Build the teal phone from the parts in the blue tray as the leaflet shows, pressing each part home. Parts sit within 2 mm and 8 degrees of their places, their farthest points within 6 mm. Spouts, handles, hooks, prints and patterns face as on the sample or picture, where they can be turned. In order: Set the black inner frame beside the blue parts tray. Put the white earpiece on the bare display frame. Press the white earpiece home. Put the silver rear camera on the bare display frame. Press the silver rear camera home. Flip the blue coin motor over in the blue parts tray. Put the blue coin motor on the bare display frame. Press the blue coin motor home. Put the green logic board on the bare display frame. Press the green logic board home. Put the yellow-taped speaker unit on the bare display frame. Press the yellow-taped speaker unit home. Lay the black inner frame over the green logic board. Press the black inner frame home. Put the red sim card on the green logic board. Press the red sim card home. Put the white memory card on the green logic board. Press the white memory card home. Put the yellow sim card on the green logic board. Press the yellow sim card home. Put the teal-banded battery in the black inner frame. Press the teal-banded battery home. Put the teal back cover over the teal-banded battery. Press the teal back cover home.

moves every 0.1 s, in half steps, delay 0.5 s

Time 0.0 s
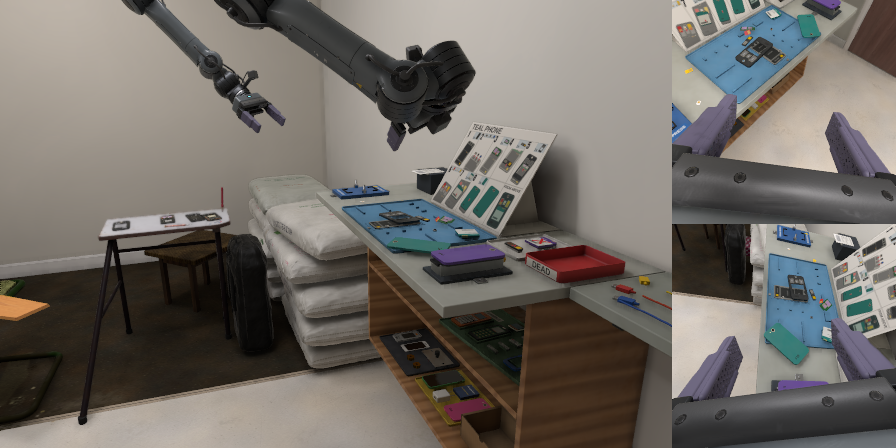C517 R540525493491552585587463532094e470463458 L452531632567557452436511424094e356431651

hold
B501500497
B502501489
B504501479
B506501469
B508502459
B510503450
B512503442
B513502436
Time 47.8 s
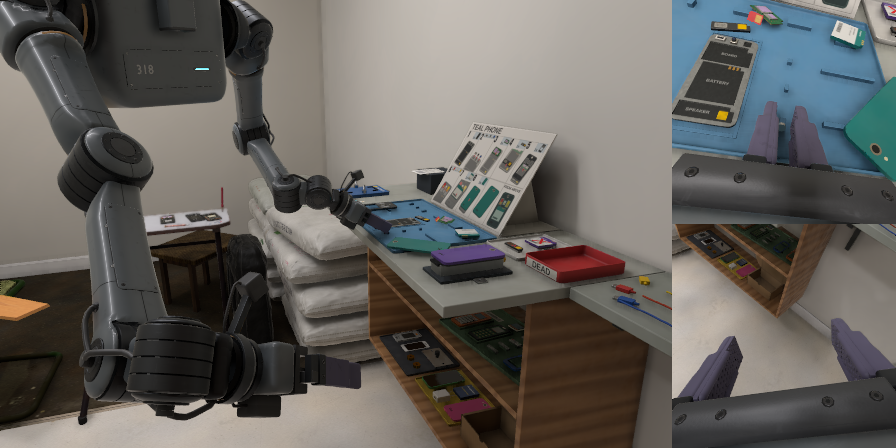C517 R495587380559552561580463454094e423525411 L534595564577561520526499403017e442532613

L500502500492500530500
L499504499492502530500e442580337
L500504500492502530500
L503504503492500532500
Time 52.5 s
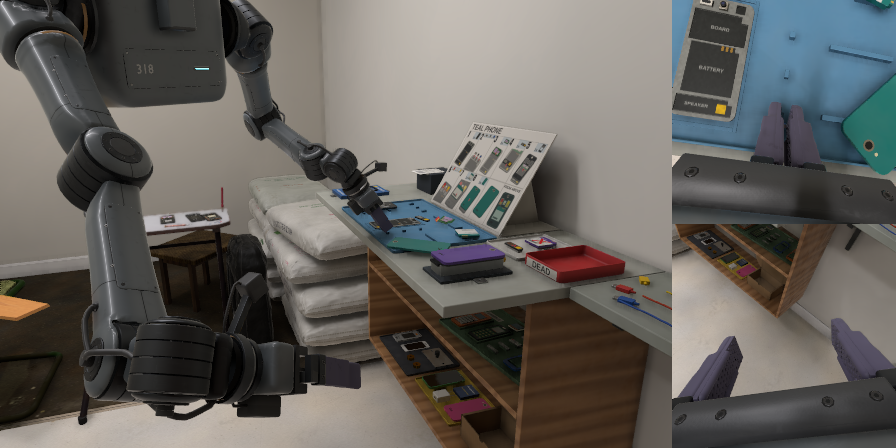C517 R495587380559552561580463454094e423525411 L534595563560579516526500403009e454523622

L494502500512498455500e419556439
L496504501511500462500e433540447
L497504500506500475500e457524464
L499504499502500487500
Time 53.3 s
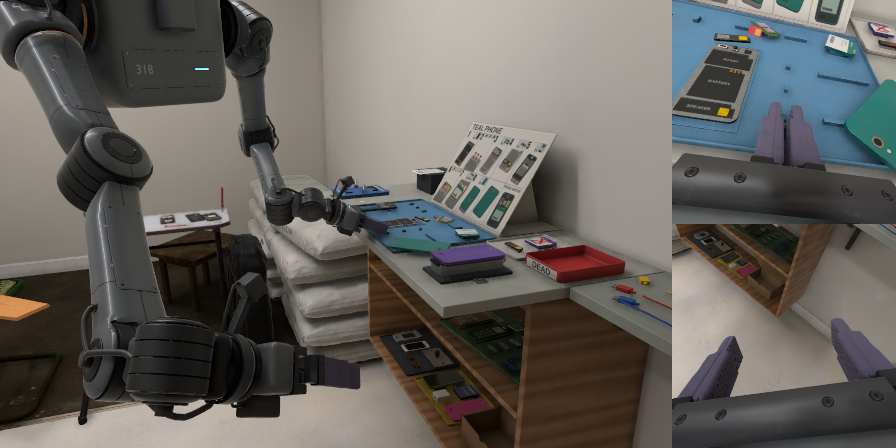C517 R494587380559553561580463454094e423525411 L532596564590537524526500403009e444537607

hold
hold
hold
hold
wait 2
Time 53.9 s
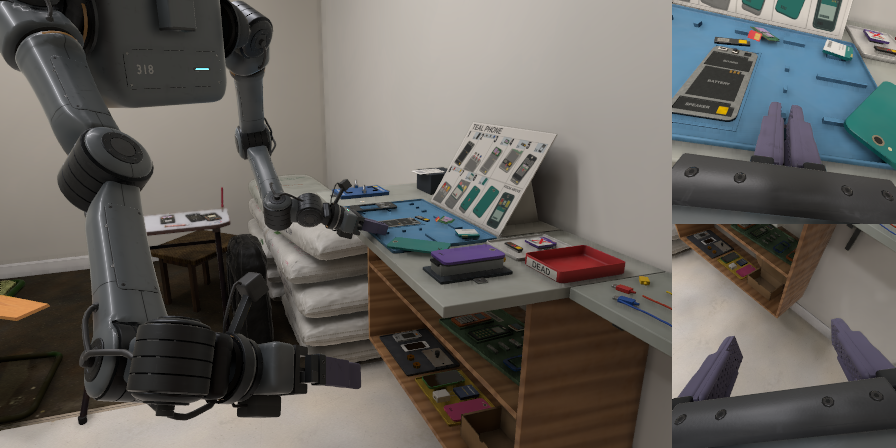C517 R495587380559552561580463454094e423525411 L532596564591534524526500403009e441539605

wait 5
Le493500498
L501496501500500506500
L501490501497500511500e488492508
L501486501492500527500
L497486500489500544500
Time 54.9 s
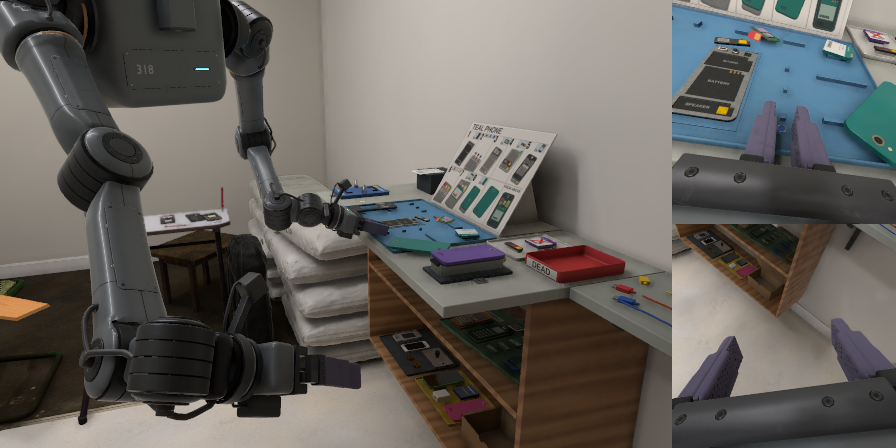C517 R495587380559552561580463454094e423525411 L532596564591534524526500403020e441539605

L499486499486500552500
L496492496486500555500e517466541
L493496496488500548500e496474528
L492498497491500537500e466494502
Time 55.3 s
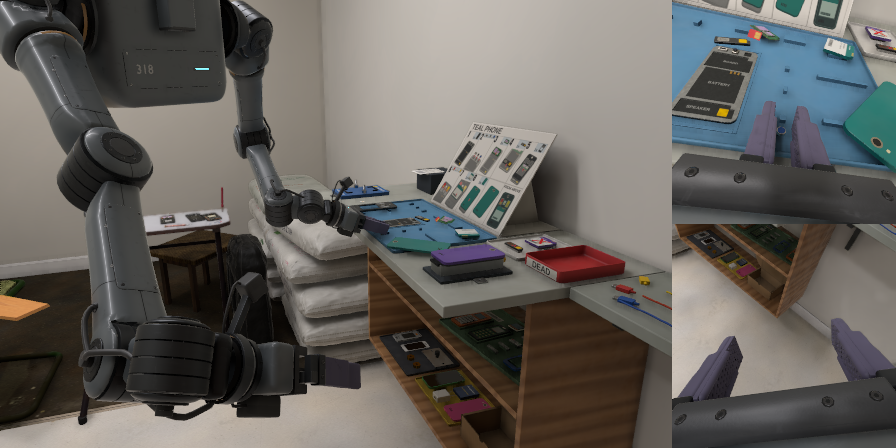C517 R495587380559552561580463454094e423525411 L533595564588541524526500404020e440536607

L494500497492500530500e429524460
L494500500494500525500
L494500500495502515500e447528448
L497502500e483508483
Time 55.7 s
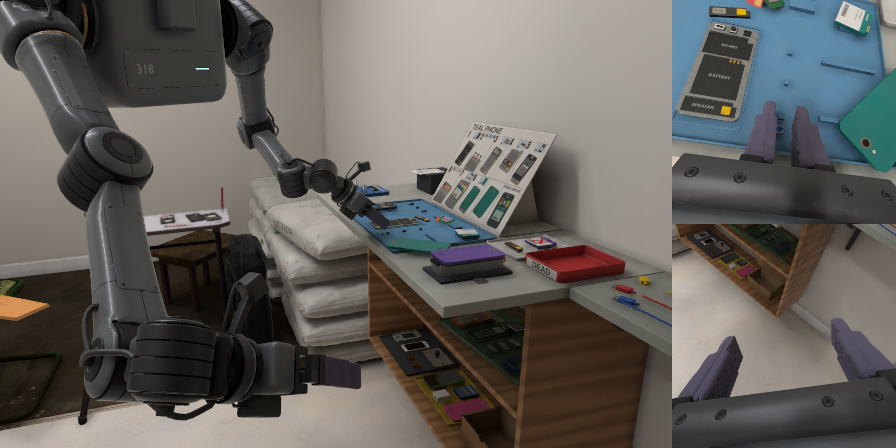C517 R495587380559552561580463454094e423525411 L532592563569570518526500403020e443531614

Le497502497
L499502499500500500500e499502496
hold
L500500497
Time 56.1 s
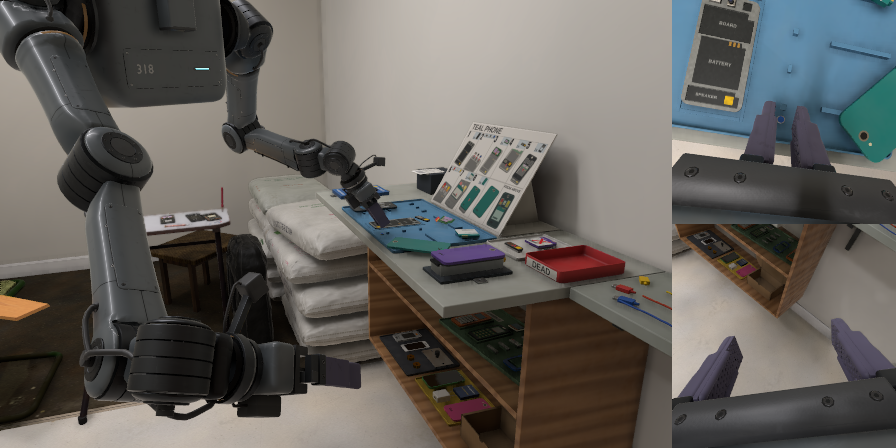C517 R494587380559553561580463454094e423525411 L531592563549586514527500404020e429535605

Le505496509
Le520484530
Le534474545
Le538470546
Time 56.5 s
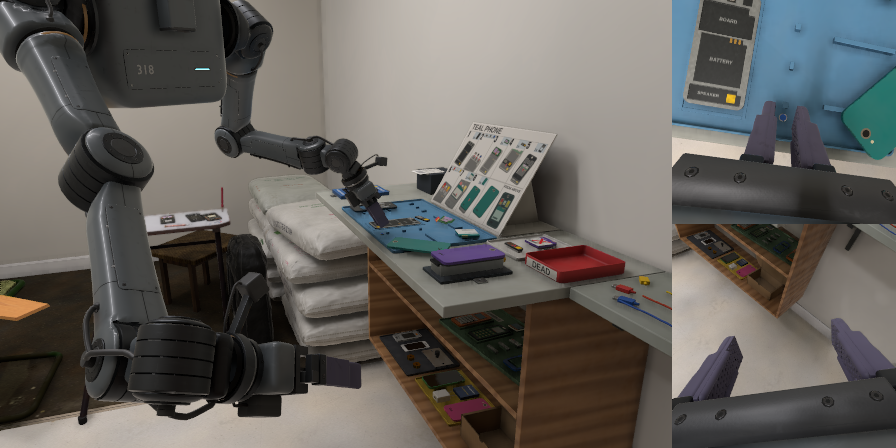C517 R495587380559552561580463454094e423525411 L531592563548587513526500404020e429536605

Le540470542
Le543470539
Le544470535
Le546470531
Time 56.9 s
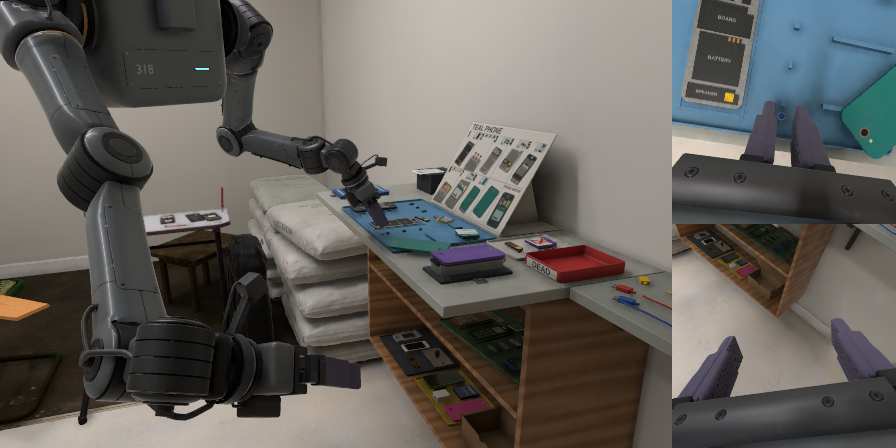C517 R495587380559552561580463454094e423525411 L531592563548587513526500404020e431534608

Le550470527
Le555468525
Le557464523
Le562462518
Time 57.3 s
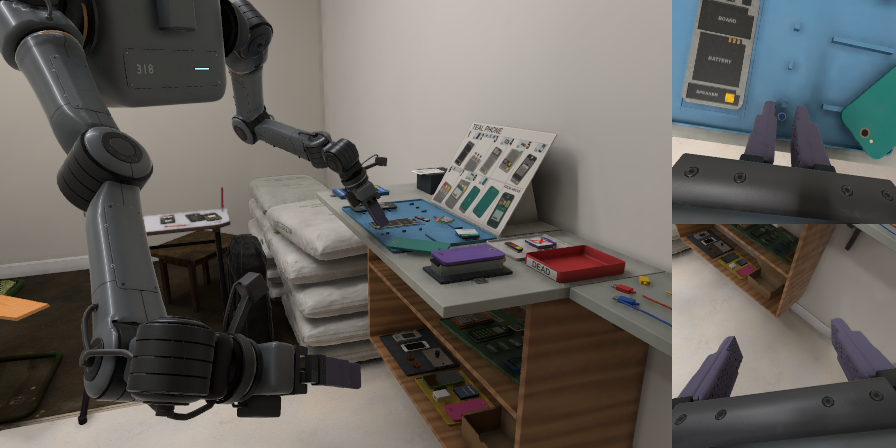C517 R495587380559552561580463454094e423525411 L531592563548586513526500403020e444525620

Le566462514
Le568460510
Le571456505
Le575454500
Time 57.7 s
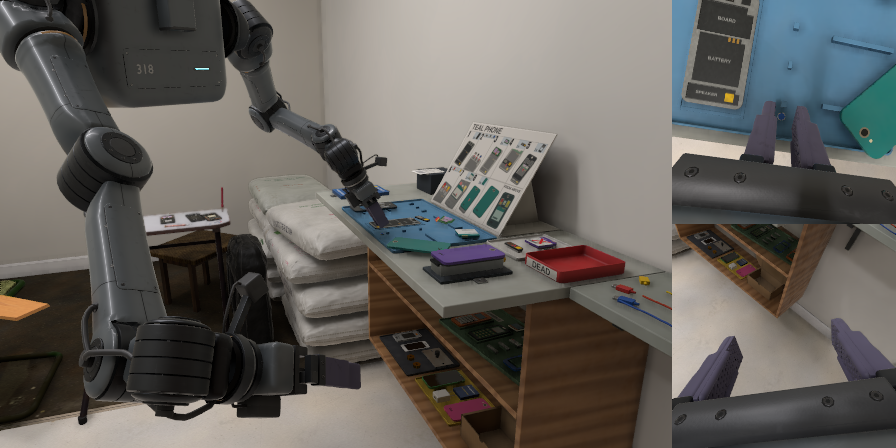C517 R495587380559552561580463454094e423525411 L531592563549586513526500403020e453519626

Le574454493
Le570454489
Le564456486
Le556462483
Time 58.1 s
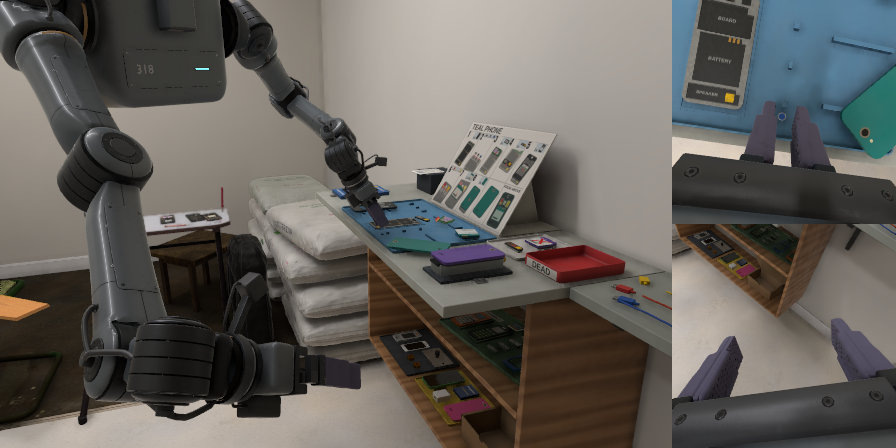C517 R495587380559552561580463454094e423525411 L531592563549586513526500403020e468509629

Le547468483
Le540472484
Le532478484
Le526482486
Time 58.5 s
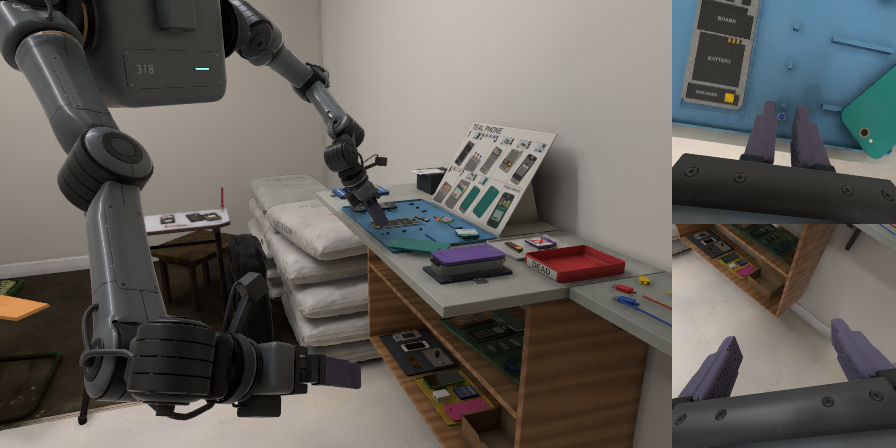C517 R495587380559552561580463454094e423525411 L531592563549586513526500403020e488496628

hold
Le509494495
hold
hold
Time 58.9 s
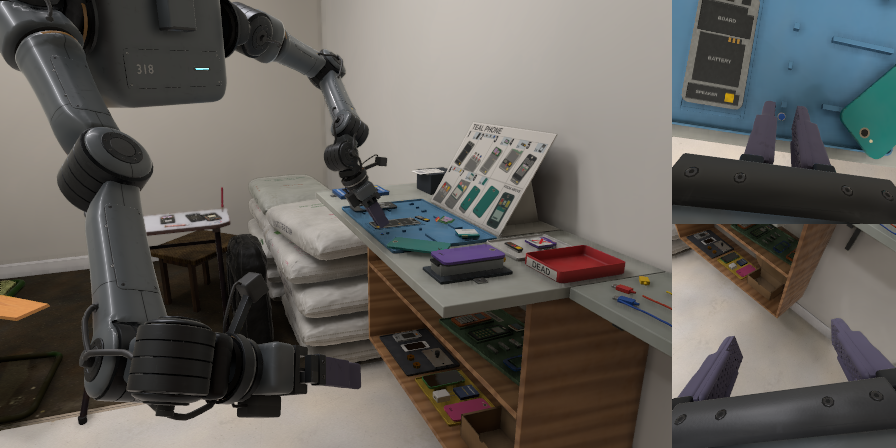C517 R495587380559552561580463454094e423525411 L531592563548586513526500404020e496491625

hold
L500500500500500503504
L499502499495500515500
L497504497491500531500
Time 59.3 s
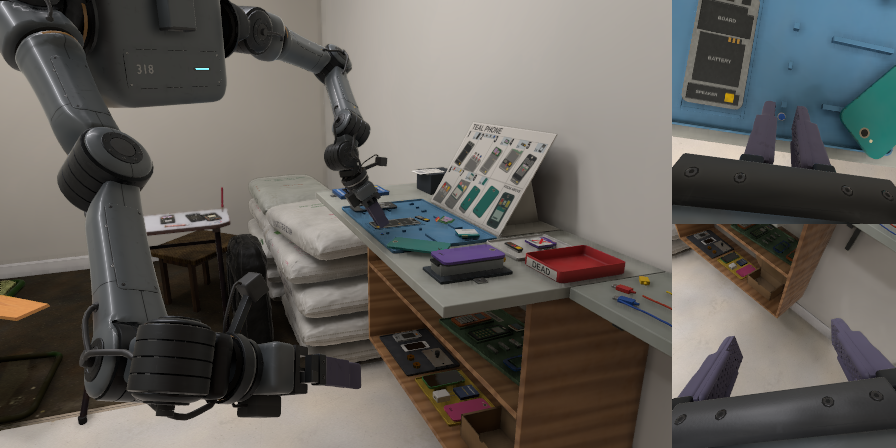C517 R495587380559552561580463454094e423525411 L531592563548587513526500404020e500488623

L493506498489500544500
L490504498489500552500
L490502498489500549500
L494500497489500541500
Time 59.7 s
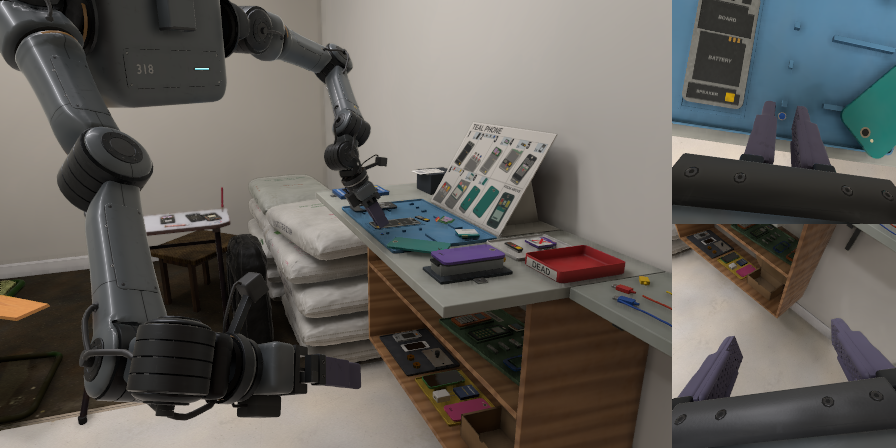C517 R494587380559552561580463454094e423525411 L530592563546588513526500403020e500487623

L494502497494500522500
L499502499
hold
L500502500
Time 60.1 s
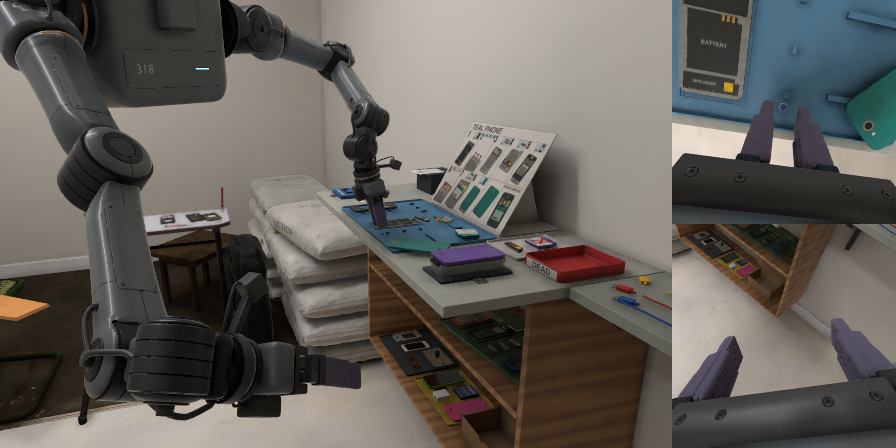C517 R495587380559552561580463454094e423525411 L529593563519598505526500403024e502486622

hold
hold
L501510501499500501495
L503520503
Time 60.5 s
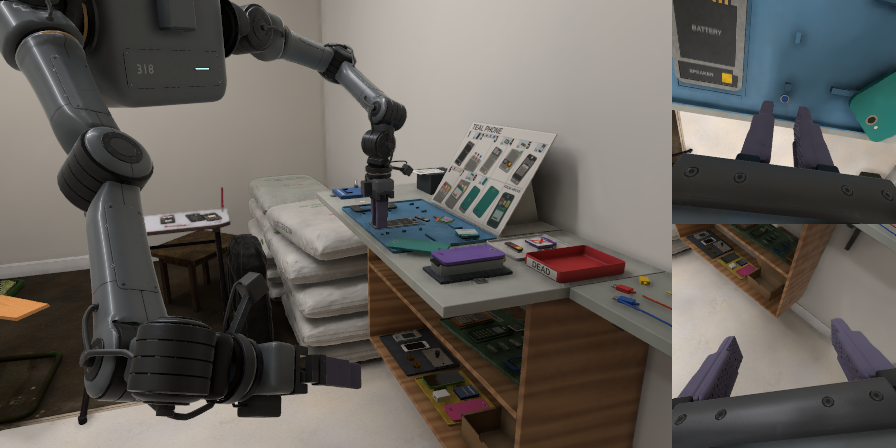C517 R495587380559552561580463454094e423525411 L528593562500600500526500403024e503487621

L501520501
L500516500
L500514500
L500512500
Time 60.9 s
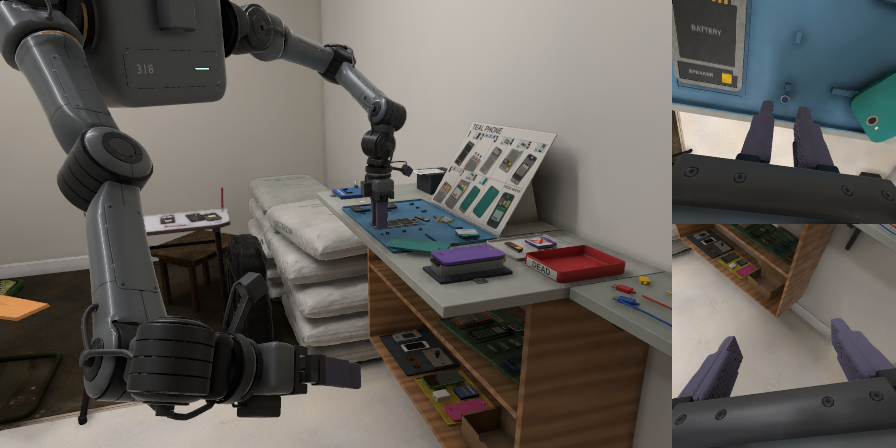C517 R495587380559552561580463454094e423525411 L528594563500600500526500403024e503488621

hold
hold
hold
L500500500500500500489
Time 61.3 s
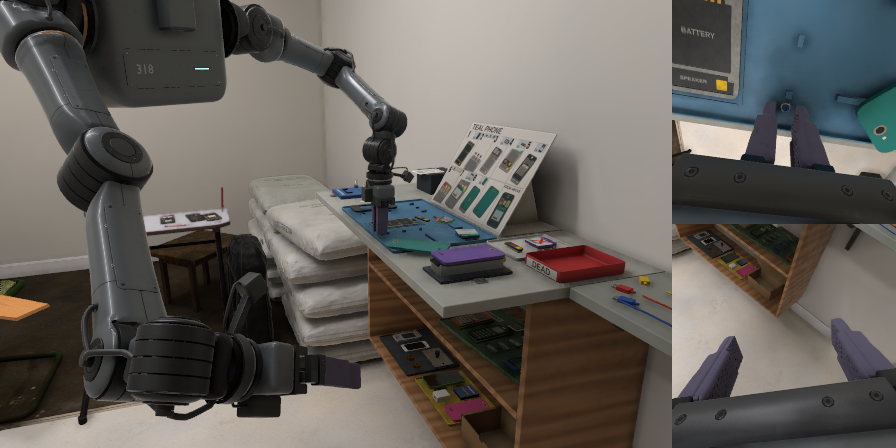C517 R495587380559552561580463454094e423525411 L529598563500600500526500403019e502491620

hold
hold
hold
hold
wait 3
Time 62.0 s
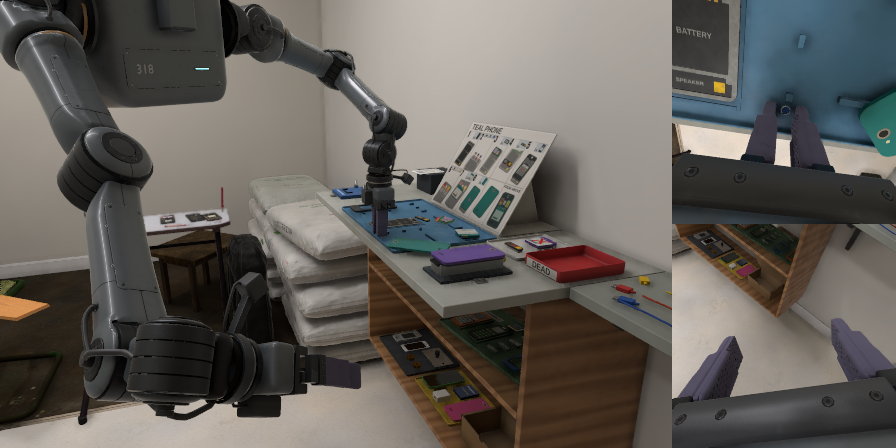C517 R495587380559552561580463454094e423525411 L528599563500600500526500403019e502491620

L500496500
L500492500
L501484501
L503476500500496500500
L513470507500478500500
L522468518500456500500
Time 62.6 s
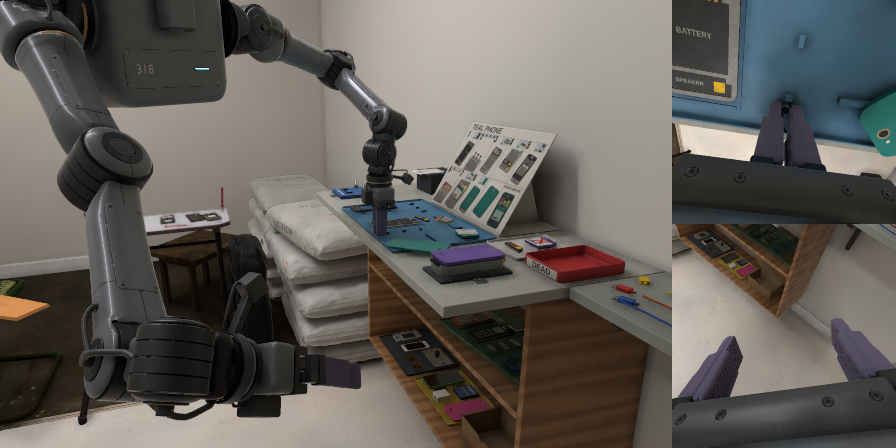C517 R495587380559552561580463454094e423525411 L529599563500600500526500403009e502491620

L536474529500440500500
L546482534500430500500
L551488537500426500500
L553494538500424500500
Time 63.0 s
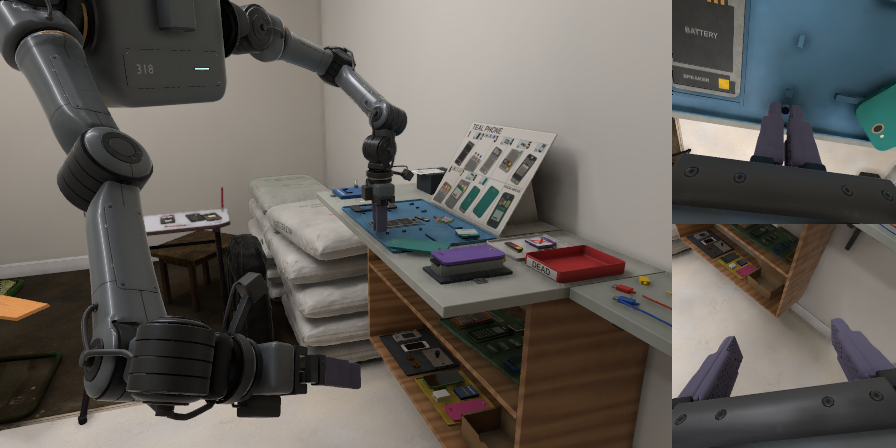C517 R495587380559552561580463454094e423525411 L529595563500600500530500404009e503487621

L554498539500424500500
L554502539500426500500
L551510539500426500500
L549516537500428500500
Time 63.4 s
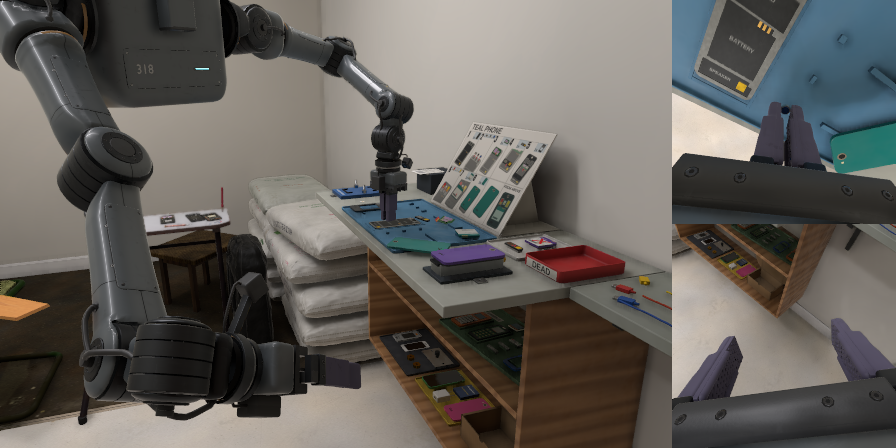C517 R495587380559552561580463454094e423525411 L538590569500600500571500429009e503481622

L539524529500436500500
L528528520500448500500
L515518510501470499500
L503508503501490499500
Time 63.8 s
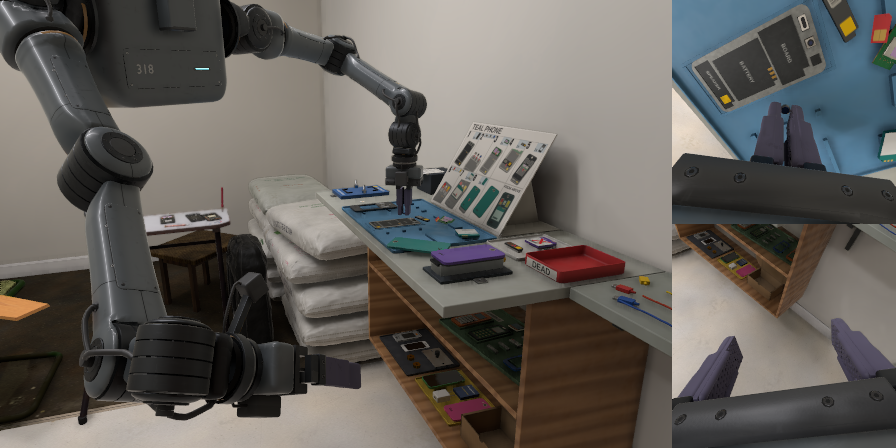C517 R495587380559552561580463454094e423525411 L550590579500600500598500480009e503483621

L500502500
hold
hold
L501500501
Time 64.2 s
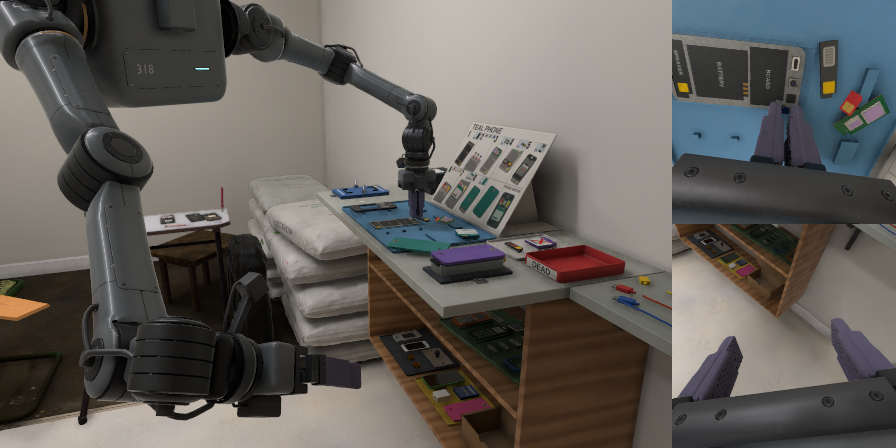C517 R495587380559552561580463454094e423525411 L557595584500600499597500524009e503490619

L500502503
L501508501
L500512500
L500512500
L500508500
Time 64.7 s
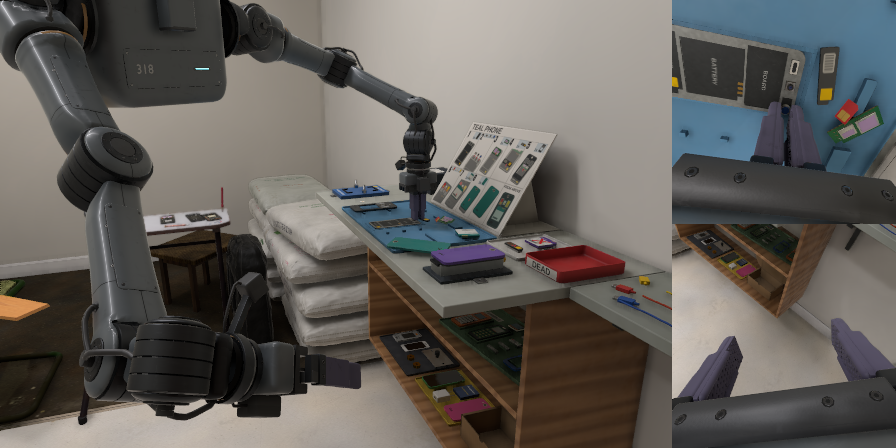C517 R495587380559552561580463454094e423525411 L557595584500600500597500526009e503490619

L500506500
L500504500
L500504500
L500504500
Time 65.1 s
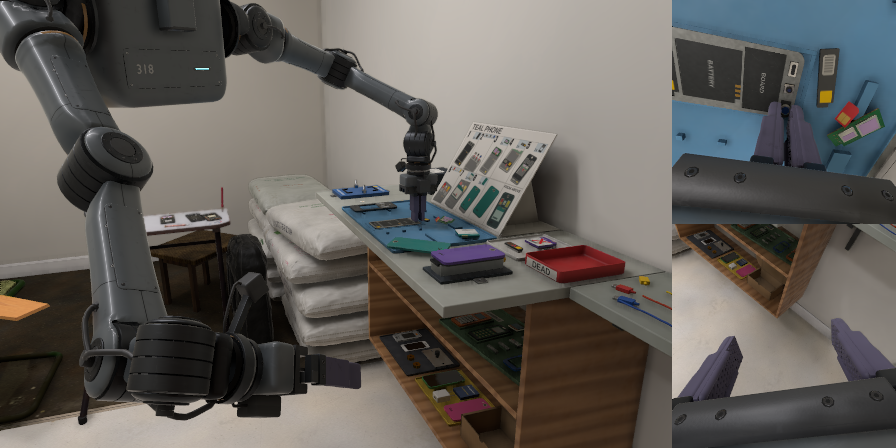C517 R495587380559552561580463454094e423525411 L558597585500600500597500526009e503491619

hold
hold
L500502500500502500505
L500500500
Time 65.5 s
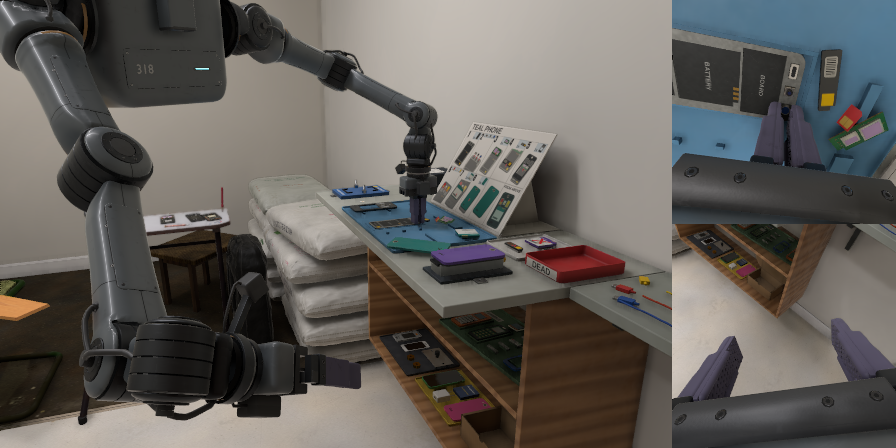C517 R495587380559552561580463454094e423525411 L558598585500600500597500526009e503492619

L500498500
hold
hold
hold
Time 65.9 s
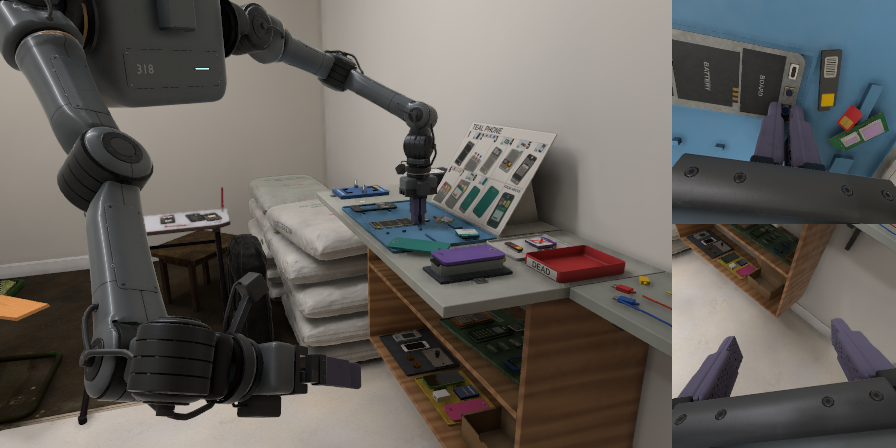C517 R495587380559552561580463454094e423525411 L558598585500600500597500526009e503493619

hold
hold
L500492500
L500484500
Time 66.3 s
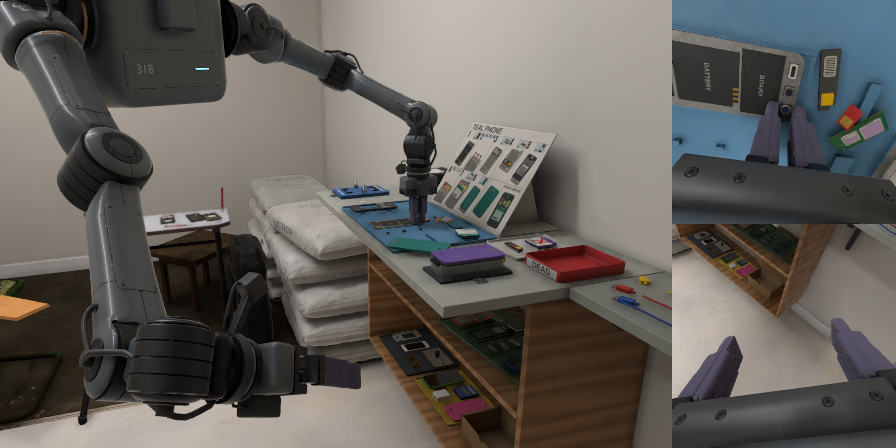C517 R495587380559552561580463454094e423525411 L558598585500600500597500525014e503492619

L500488500
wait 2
L499502501500498500486
L500502503
L500502506
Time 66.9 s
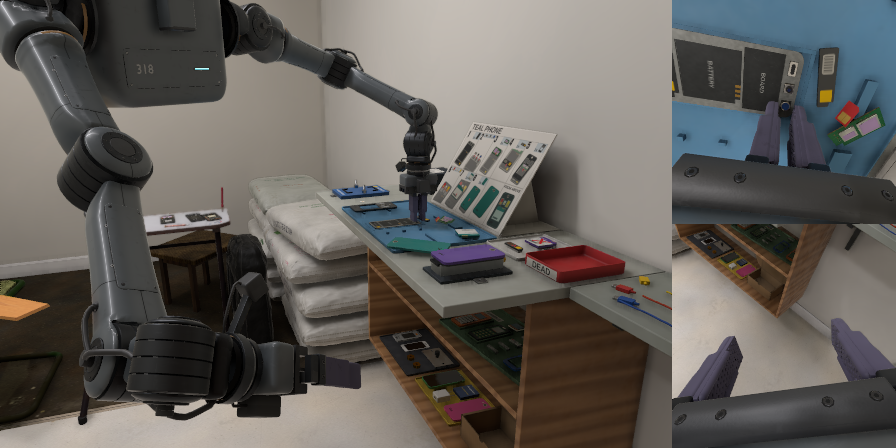C517 R495587380559552561580463454094e423525411 L558596585500600500597500525014e503491619

L498504504
L499506501
L500506500
L500506500
L499508501
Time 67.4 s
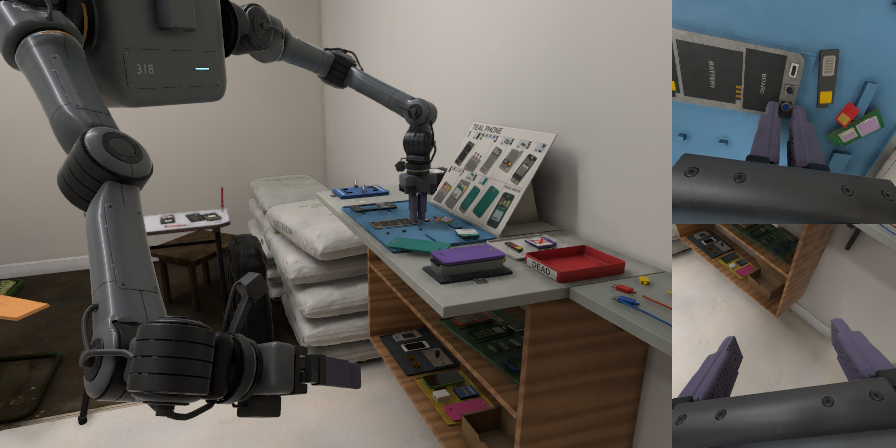C517 R495587380559552561580463454094e423525411 L558596585500600500597500526000e503491619

L496512501
L494516500
L493520501
L492524500
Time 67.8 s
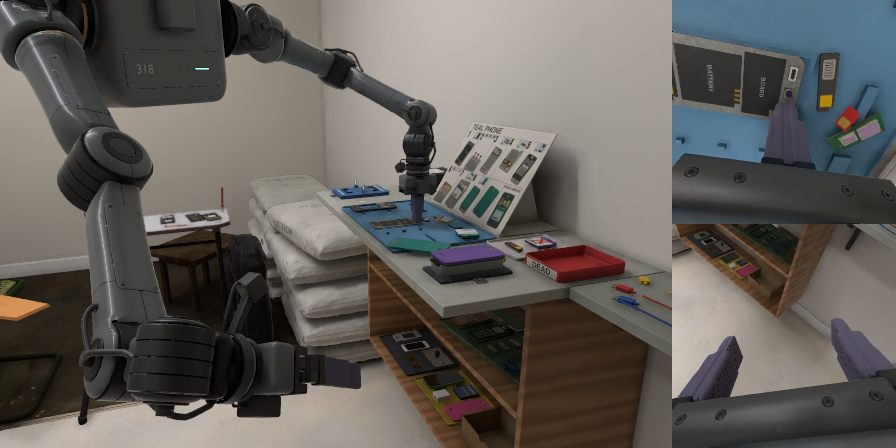C517 R495587380559552561580463454094e423525411 L557597586500600500597500526000e503491619

L490526501
L489530500
hold
L489528500
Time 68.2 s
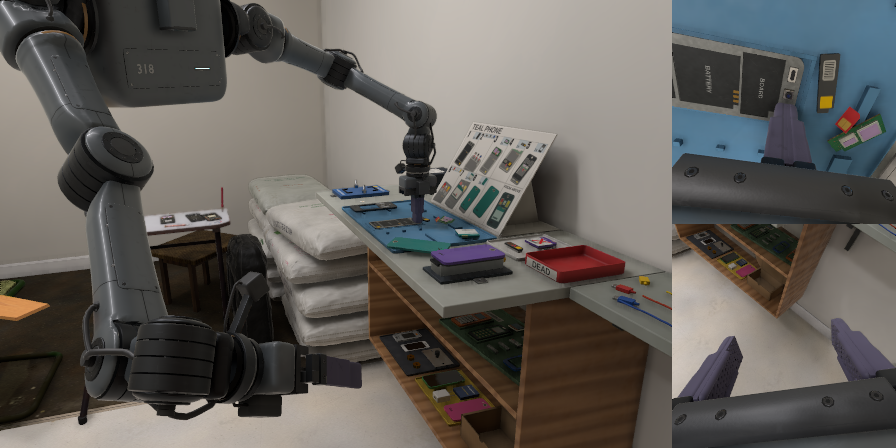C517 R495587380560552561580463454094e423525411 L557598586501600500597499526000e503491619

L493518501
L497508500
L497506500
hold
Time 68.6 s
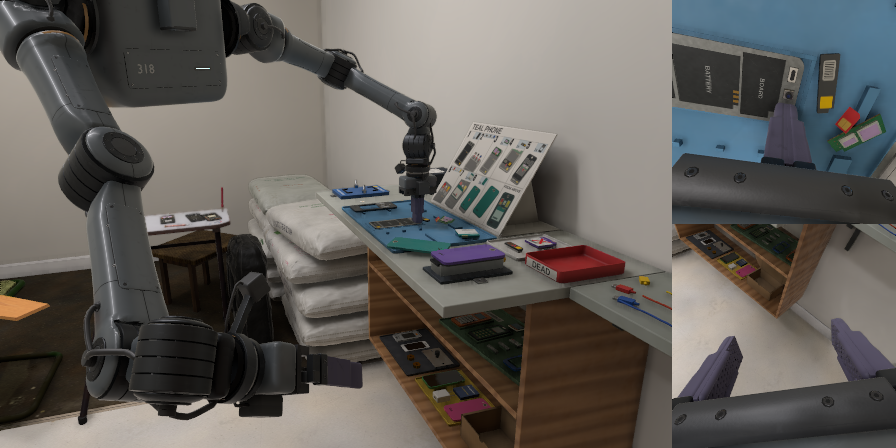C517 R495587380560552561580463454094e423525411 L557598586501600500597499526000e503492619

L497506500
hold
hold
Le506494497
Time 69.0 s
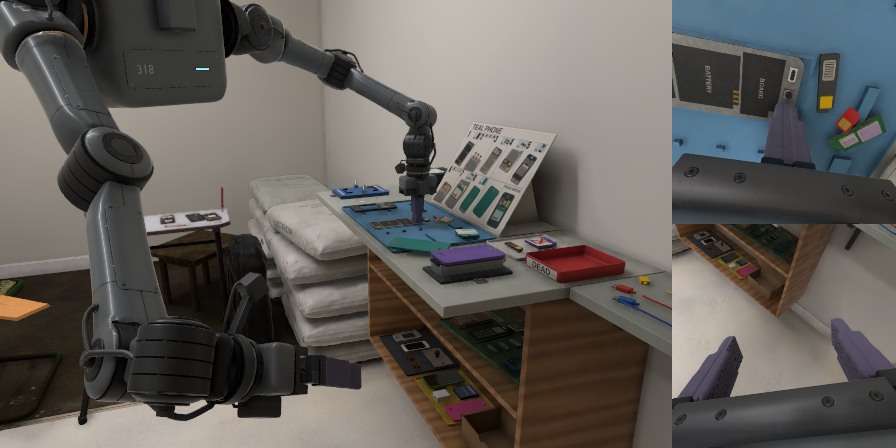C517 R495587380559552561580463454094e423525411 L557598586500600500597500526000e503492619

Le509486497
Le514480495
hold
Le511484495
hold
Le507488496
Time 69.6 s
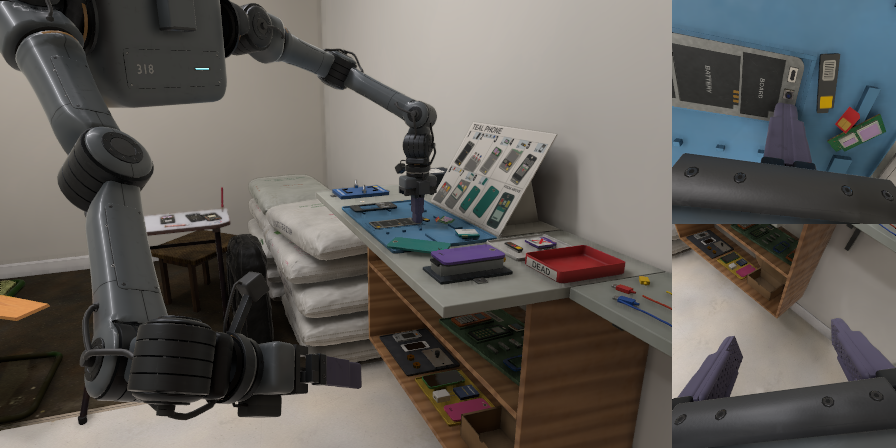C517 R495587380559552561580463454094e423525411 L557598586500600500597500526000e504490619

hold
Le509490495
hold
Le509490495
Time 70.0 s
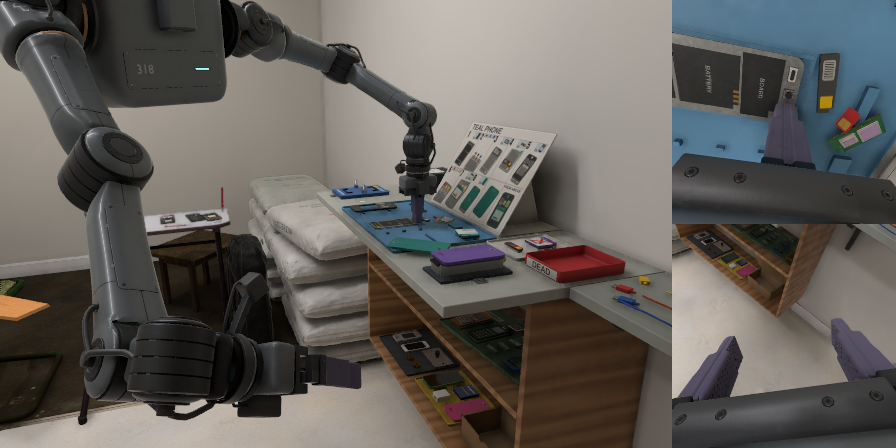C517 R495587380559552561580463454094e423525411 L557598586500600500597500526000e506486618

hold
Le510490493
hold
Le504492496
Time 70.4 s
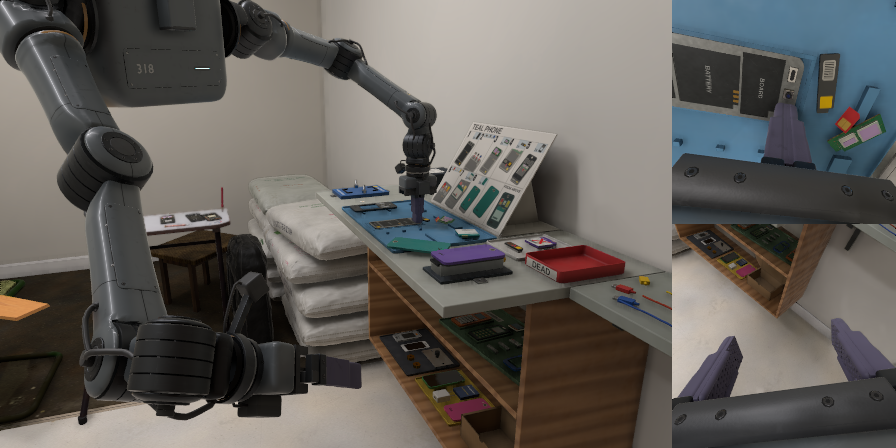C517 R495587380559552561580463454094e423525411 L557598586500600500597500526000e508483618

hold
Le510492493
hold
Le506492494
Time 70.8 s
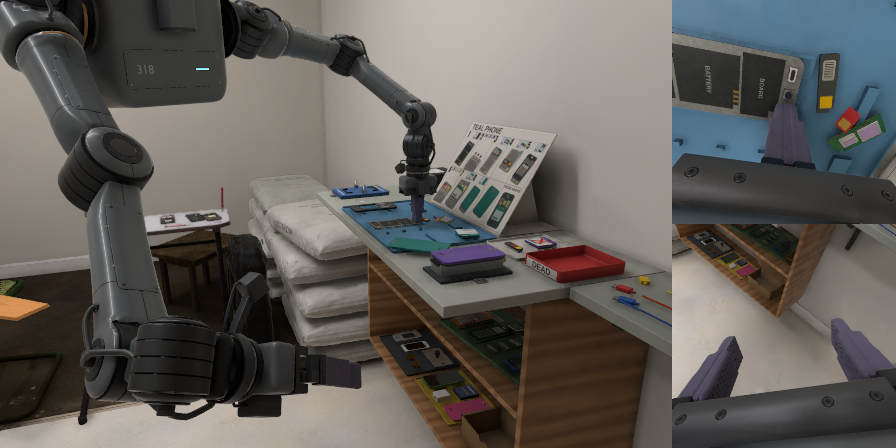C517 R495587380559552561580463454094e423525411 L557598586500600500597500526000e509481617

hold
L497502500500500500540e509490495
L497494500500500500540
L504482502500490503540
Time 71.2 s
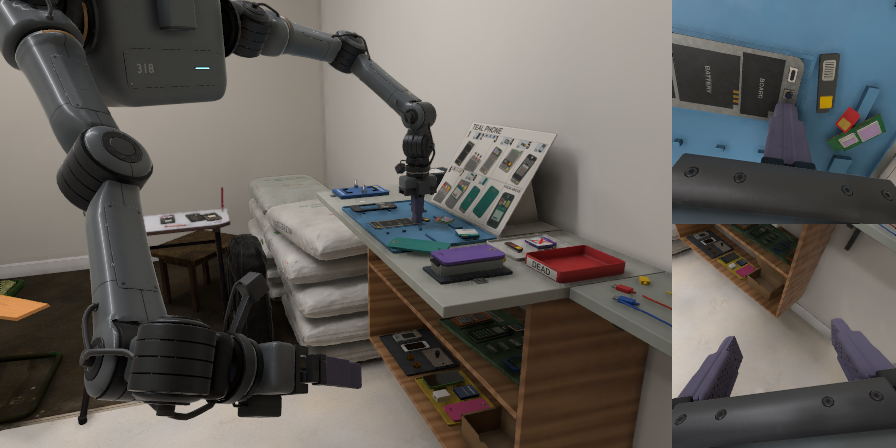C517 R495587380559552561580463454094e423525411 L557598586500600500597500526000e510479616

L517468503504472507540
L538464502507456510540
L555472503511446512540
L562484504514442514532
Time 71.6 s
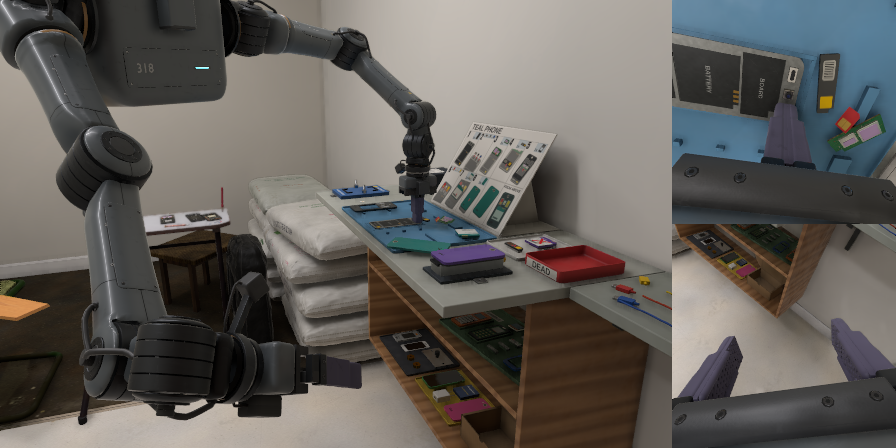C517 R495587380559552561580463454094e423525411 L557598586501600500597499526000e511477615

L562494504518444516500
L554500504519450515500e559530383
L542504504515460510500e545528388
L535506505514468509500e533538383
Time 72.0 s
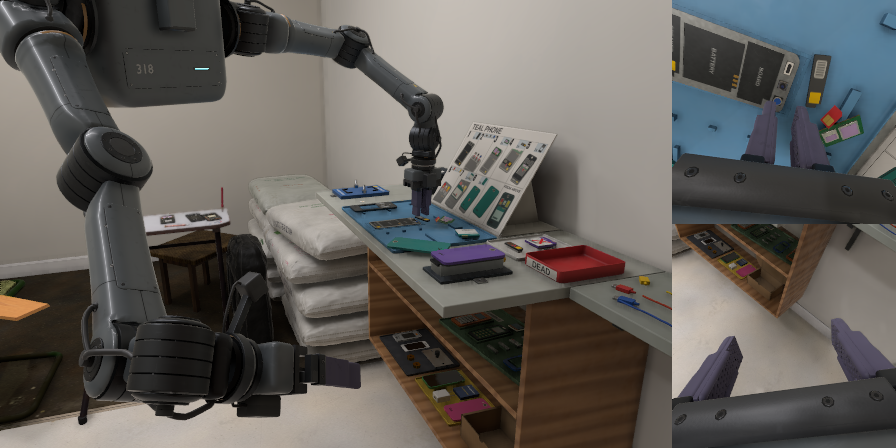C517 R495587380559552561580463454094e423525411 L563591587494600503587503549034e516477610

L527508505513476505500e517544399
L518502499
L506502503
L500502506500500500500
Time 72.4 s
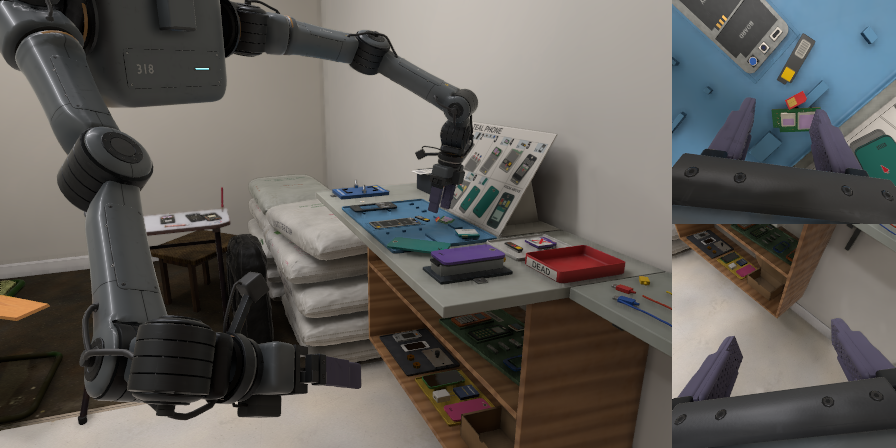C517 R495587380559552561580463454094e423525411 L574590588482598510563504578058e526482592

hold
L500500500
hold
L499508501499500499492
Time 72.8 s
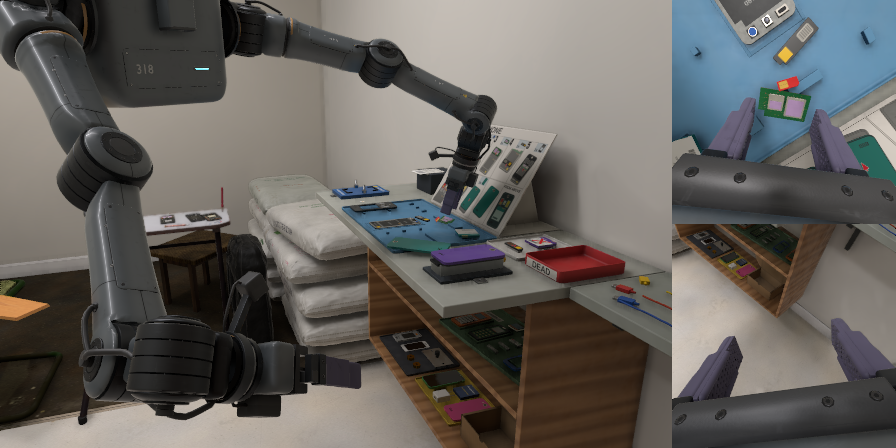C517 R495587380560553561580463454094e423525411 L580591588476596513548500588058e531489573

L494522506496500496500
L493526507496500493500
L494520506
L499516501
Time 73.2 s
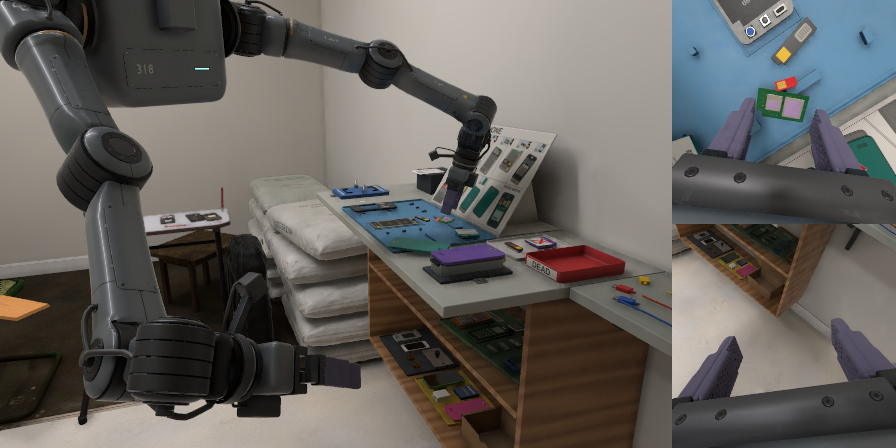C517 R495587380559552561580463454094e423525411 L580591588476596513548500588058e530490572

L499514499
L497510500
L499506501
hold
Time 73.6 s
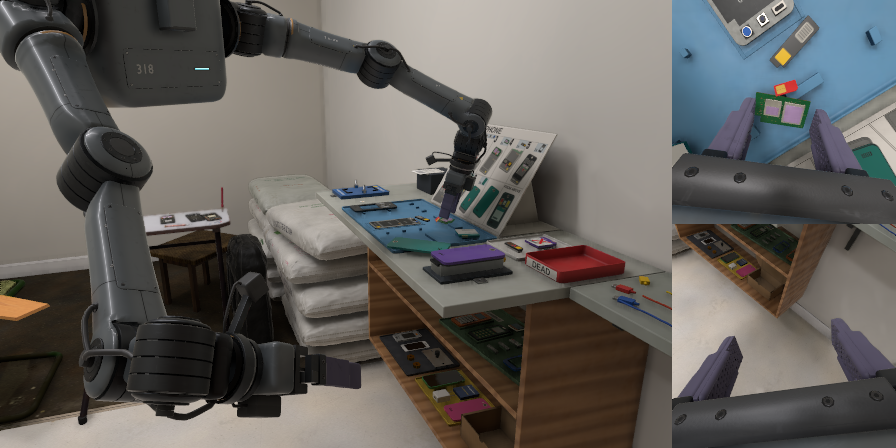C517 R495587380559552561580463454094e423525411 L579595589479597511548500588058e529489578

hold
hold
L499500501500500500490
hold
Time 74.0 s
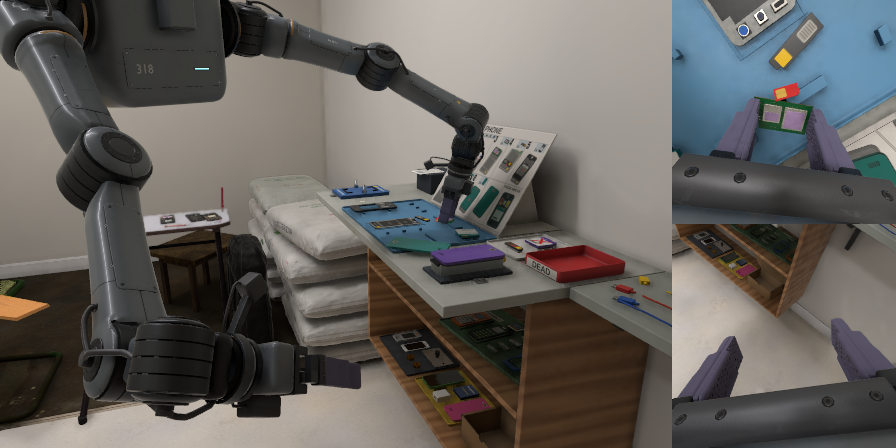C517 R495587380559552561580463454094e423525411 L579598589479597511548500588050e529491578

hold
hold
hold
hold
